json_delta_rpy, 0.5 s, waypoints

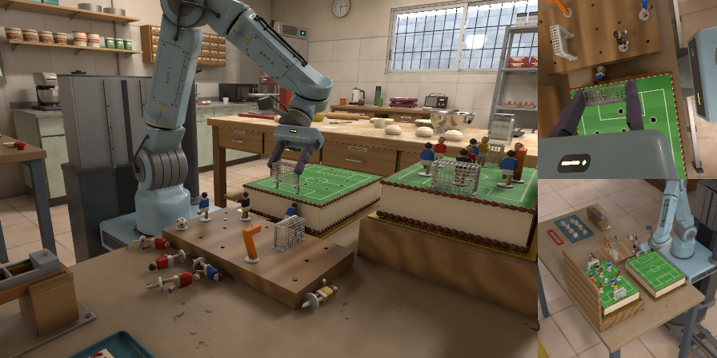R 412 49 123, 1 -67 -75, -100 0 0, 58. Base. Camera 863 -503 286, -62 74 -27, 76 65 1

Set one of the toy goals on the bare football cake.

{"arm": {"position": {"x": -1.0, "y": 0.1, "z": -13.1}, "rotation": {"roll": 0.2, "pitch": -0.1, "yaw": 0.0}, "grip": 0.74}}
